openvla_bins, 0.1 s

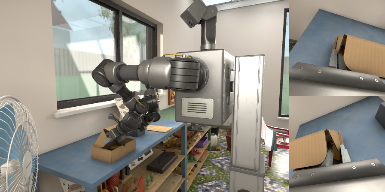R -93 223 1187, -72 59 38, 48 3 88, 24. L -198 241 1017, -67 59 46, 49 -12 87, 2. Base. Camera 447, -1 -100 -10

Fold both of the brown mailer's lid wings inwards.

136 130 126 122 129 119 56 128 128 128 128 128 128 1 128 128 128
